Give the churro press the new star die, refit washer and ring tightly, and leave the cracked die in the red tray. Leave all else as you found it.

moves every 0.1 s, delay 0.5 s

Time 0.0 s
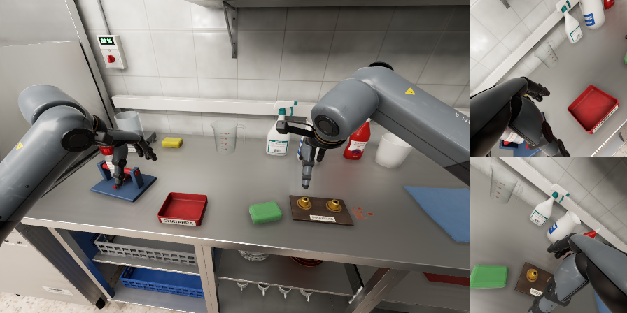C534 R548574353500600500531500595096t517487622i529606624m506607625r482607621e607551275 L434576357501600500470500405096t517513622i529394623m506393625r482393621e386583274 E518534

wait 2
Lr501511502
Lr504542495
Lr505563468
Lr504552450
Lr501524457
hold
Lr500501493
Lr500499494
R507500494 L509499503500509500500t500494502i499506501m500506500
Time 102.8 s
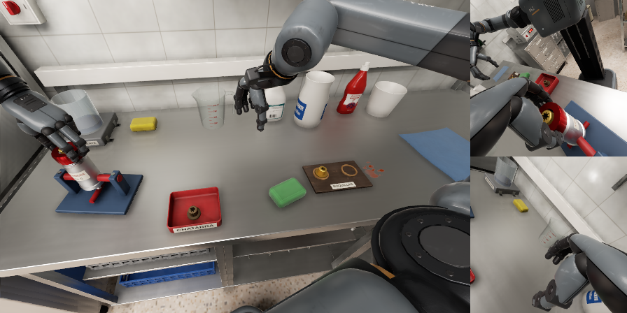C546 R511568356500600500452500588067t517505624i527588625m506588624r484589621e605526302 L399579336501600501404501527054t518489624i527419625m506419625r487458557e389534260 E476546

L501500498501446500500t499503500r500501505
L502500500500447500500t499500500r500501506e493484456
L502501501500450500500t500499500e499480464
L501501500501454500500r500500503
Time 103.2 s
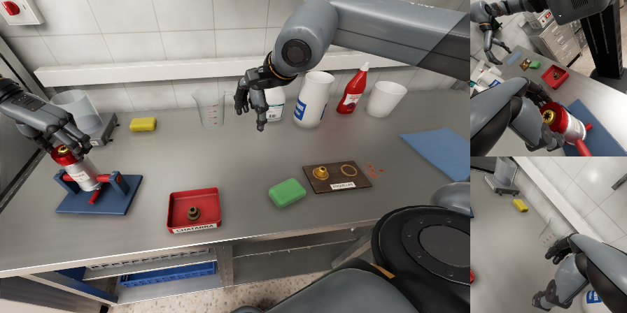C546 R511568356500600500452500588067t517505624i527588625m506588624r484589621e605526301 L399579336500600500401500488059t518492624i527417625m506417625r487458557e383531247 E476546

L500500500501457500500t500499500r500500502
L501499500501458500500
L501500500501458501500
L501500501501457501500e502495505
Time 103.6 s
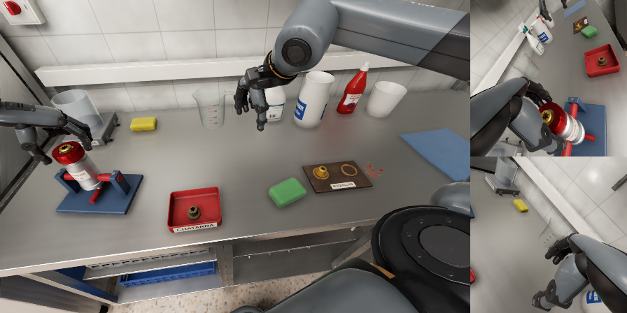C546 R511568356500600500452500588067t517505624i527588625m506588624r484589621e605526302 L399579336500600499446499416065t517495624i527413625m506413625r487460565e379524229 E476546

L501500501501452501500
L500499501500448501500
L499500501500446501500e510492536
L499499502500446502500
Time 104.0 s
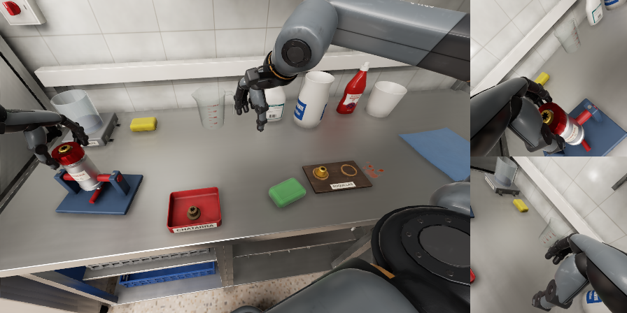C546 R511568356500600500452500588067t517505624i527588625m506588624r484589621e605526302 L399579336501600500506500400065t517494624i527413625m506413625r487460567e380521224 E476546

L500499501500446502500e519491546
L500499500499446501500e524489546
L499499500499446501500
L500500500499446502500e529495543
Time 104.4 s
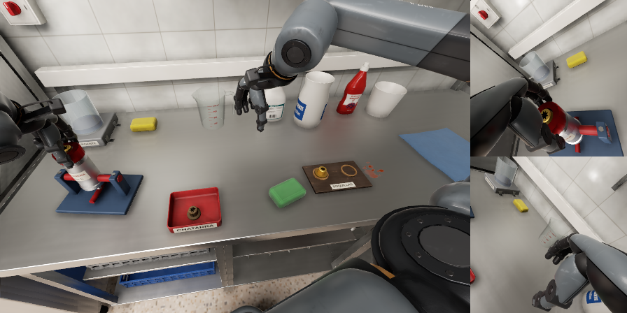C546 R511568356500600500452500588067t517505624i527588625m506588624r484589621e605527302 L399579336502600500566499425065t517494624i527413625m506413625r487460567e382519234 E476546

L500501500498446501500e538486540
L500499500498453501500e540482532
L501497500499473501500
hold
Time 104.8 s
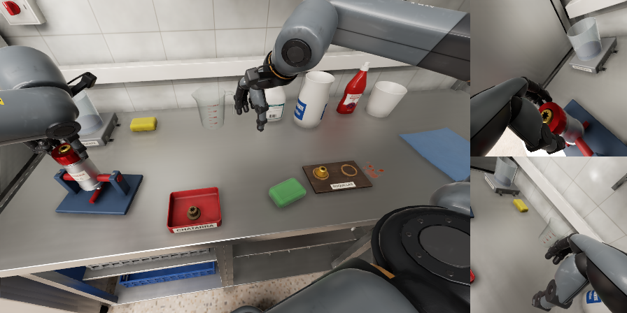C546 R511568356500600500453500588067t517505624i527588625m506588624r484589621e605526302 L399579336501600502600498506065t517494624i527413625m506413625r487460567e391515253 E476546

hold
hold
hold
L500500501500502500500m500501500e504495500
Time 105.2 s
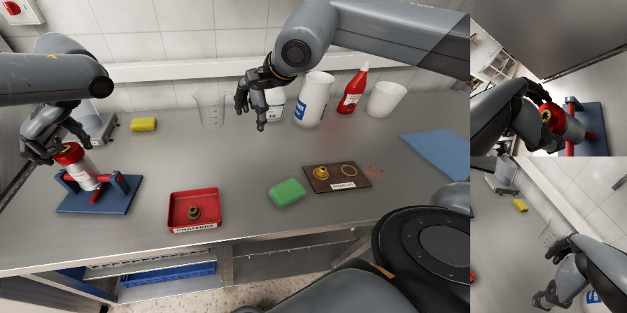C546 R511568356500600500453500588067t517505624i527588625m506588624r484589621e605526301 L399579336500600501576499565065t517494624i527413625m506413625r487460567e404510265 E476546

L500500500500504500500t500494500i499506500m500507500e505492499
L500500499500508500500t500489500i499511500m500512500e504490496
L500500499500515500500t500489500i499511500m500512500
L500500500501533500500t500495500i500503500m500498500
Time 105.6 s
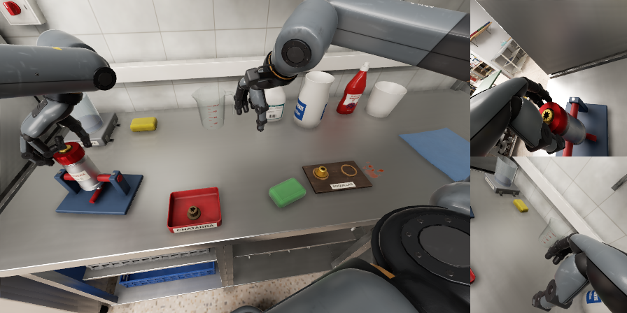C546 R511568356500600500452500588067t517505624i527588625m506588624r484589621e605526302 L399579336501600501576499565065t517494624i527413625m506413625r487460567e405511266 E476546

L500501500500550499500t500492499i500503499m500504498r500500499
L501500500500558499500t501481498i500507499m500509497r500500497
L501501499501559499500t502474495i499512498m500515496
L501501499501559499500m500514497r500500497e470508450
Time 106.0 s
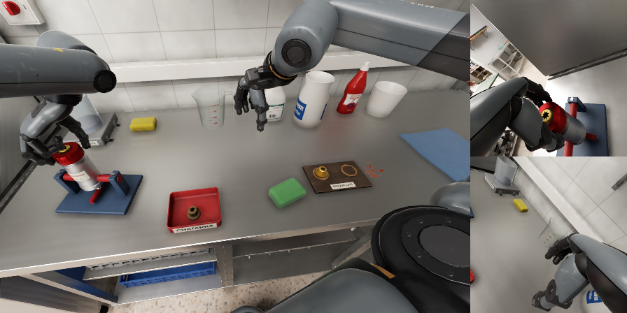C546 R511568356500600500453500588067t517505624i527588625m506588624r484589621e605526302 L399579336500600500582500558053t517489624i527419625m506419625r487460567e405507264 E476546

L501500499501558499500t502473495i499515498m500516497r500500497
L501500500500558499500t502474495r500500497e479514454
L501501500500556499500r500500497
L501501499501550499500i499514498r500500497
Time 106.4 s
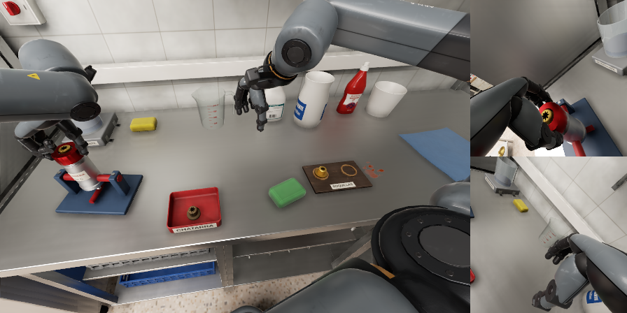C546 R511568356500600500452500588067t517505624i527588625m506588624r484589621e605526302 L399579336500600500599500487052t517487624i527420625m506419625r487460565e393506246 E476546

L501501499500542498500
L501501500500539499500m500516496r500499498e498502495
L501501500500538499500
L500501499499538499500e493516507
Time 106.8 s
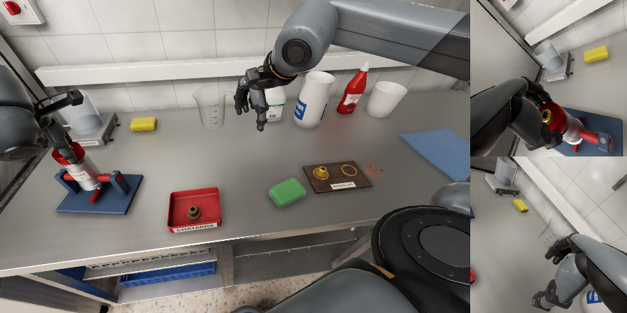C546 R511568356500600500453500588067t517505624i527588625m506588624r484589621e606526302 L399579336500600500553500415050t517487624i527420625m506419625r487460561e385511228 E476546

L500500500499539500500t504473495r500499499e490527512
L500500500500543500500e491531520
L500500499500550499500
L500499499499555499500
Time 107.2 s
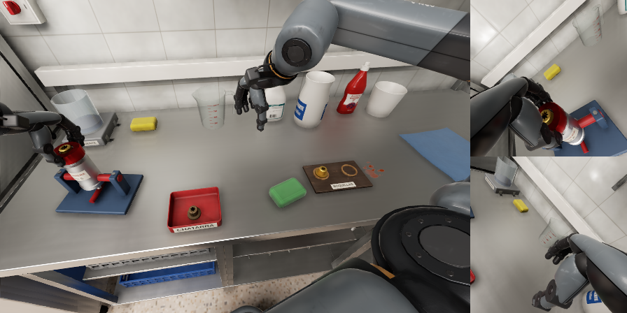C546 R511568356500600500452500588067t517505624i527588625m506588624r484589621e605526302 L399579336500600501485501401051t516487624i527421624m506420625r487459558e383514224 E476546

L500499500500558500500
L500499500500559500500
L499498500500559500500
L499498500500546500500
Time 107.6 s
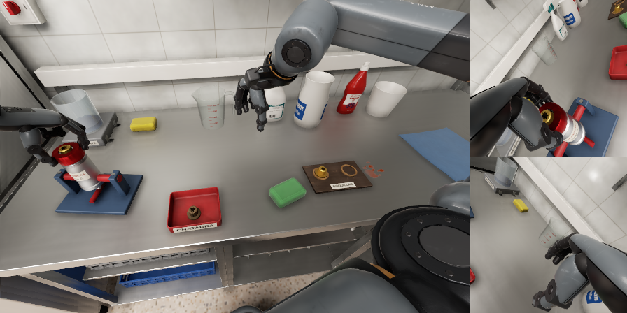C546 R511568356500600500452500588067t517505624i527588625m506588624r484589621e605526302 L399579336500600501436500423050t517487624i526421624m506420624r487458557e380525233 E476546

L500498500500522500500
hold
Lt500472495m500514497r500499499
hold
